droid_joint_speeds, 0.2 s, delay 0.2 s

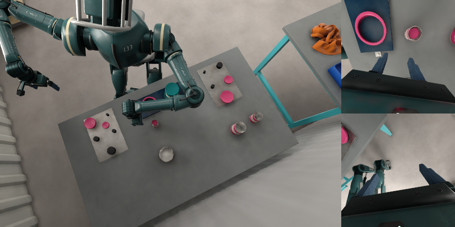R joints 24 120 -24 130 -67 75 -156, 281 -399 168, 0 0 -100, 0 -100 0, 110. L joints 90 33 -90 112 -90 96 2, 392 115 94, -3 11 -99, 97 23 0, 55. Torso joints 329. Base. Camera 627 298 1146, -25 -2 -97, -8 100 0

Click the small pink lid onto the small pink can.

[0.00, 0.00, 0.00, 0.00, 0.00, 0.00, 0.00, 0.00, -0.05, -0.82, -0.06, -0.76, -0.05, 0.02, -0.14, 0.50, 0.000, 0.000, 0.000, 0.00]
